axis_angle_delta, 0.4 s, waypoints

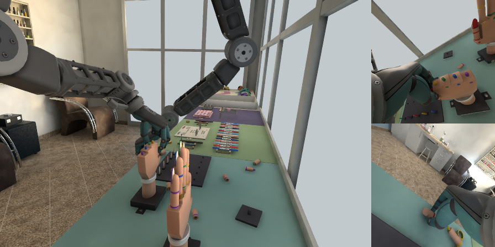R 236 -146 15, 0 -1 -100, 79 62 0, 6, tips 15 31 124, 16 60 125, 7 45 65, -10 42 58. L 46 -74 152, 2 -3 -100, 65 76 -2, 10, tips 15 -35 124, 23 -60 126, 6 -60 125, -10 -43 56. Camera -503 283 425, 72 -63 -28, -66 -75 2

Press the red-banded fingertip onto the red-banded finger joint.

right position: -0.6 0.9 3.9; rotation: -0.15 0.76 0.64 12.6; gripper: 0.0; thumb: 0.1 0.6 -0.2; index: 0.1 -0.5 -0.2; middle: 0.0 0.0 0.0; ring: 0.0 0.0 0.0
left position: 0.1 0.2 -0.3; rotation: 0.85 -0.50 0.19 0.2; gripper: 0.0; thumb: 0.3 -2.3 -0.9; index: -0.2 1.3 -0.5; middle: 0.0 1.1 -0.5; ring: 0.0 0.0 0.0
